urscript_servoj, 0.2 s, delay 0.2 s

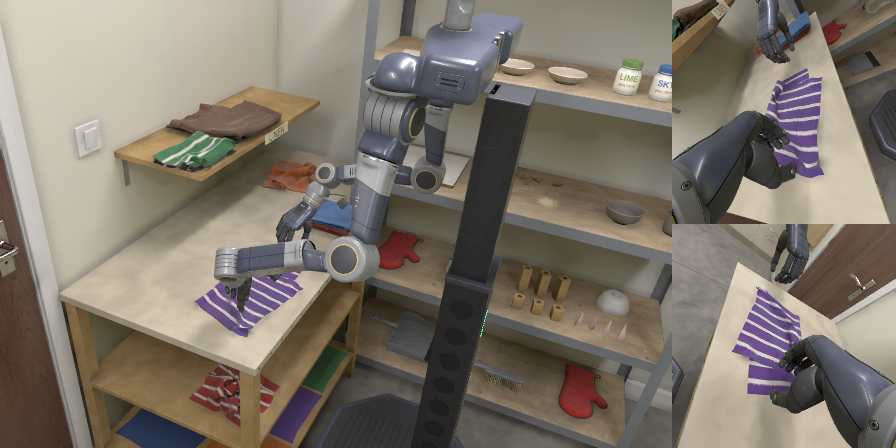R joints -12 4 5 69 39 -56 -77, 418 -58 893, 6 2 -100, 41 91 4, 35, tips 15 22 125, 21 72 125, 4 72 125, -13 72 121, -27 74 109. L joints 78 28 -86 62 74 -60 -93, 414 252 894, 5 -3 -100, -39 92 -4, 30, tips 15 -25 124, 21 -70 125, 4 -70 125, -13 -69 121, -27 -71 110. Torso joints 843. Base. Camera -222 1259 1837, 31 -80 -50, -91 -40 7
servoj([-0.2080, 0.0695, 0.0883, 1.2128, 0.6853, -0.9736, -1.3522]) # right
rq_move(161) # right
set_thumb([0.015, 0.022, 0.125]) # right
set_index([0.021, 0.072, 0.125]) # right
set_middle([0.004, 0.072, 0.125]) # right
set_ring([-0.013, 0.072, 0.121]) # right
set_little([-0.027, 0.074, 0.109]) # right
servoj([1.3673, 0.4866, -1.5009, 1.0839, 1.2906, -1.0525, -1.6291]) # left
rq_move(176) # left
set_thumb([0.015, -0.025, 0.124]) # left
set_index([0.021, -0.070, 0.125]) # left
set_middle([0.004, -0.070, 0.125]) # left
set_ring([-0.013, -0.069, 0.121]) # left
set_little([-0.027, -0.071, 0.110]) # left
set_torso([0.843])
set_base([0.000, 0.000, 0.0000])

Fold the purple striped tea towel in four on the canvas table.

servoj([-0.3374, 0.0844, -0.0266, 1.1724, 0.6610, -0.9017, -1.2405]) # right
set_index([0.021, 0.072, 0.126]) # right
set_little([-0.028, 0.074, 0.109]) # right
servoj([1.2615, 0.5247, -1.4715, 0.9902, 1.3427, -1.0955, -1.7268]) # left
rq_move(187) # left
set_thumb([0.015, -0.026, 0.124]) # left
set_index([0.021, -0.068, 0.125]) # left
set_middle([0.004, -0.069, 0.125]) # left
set_little([-0.027, -0.071, 0.109]) # left
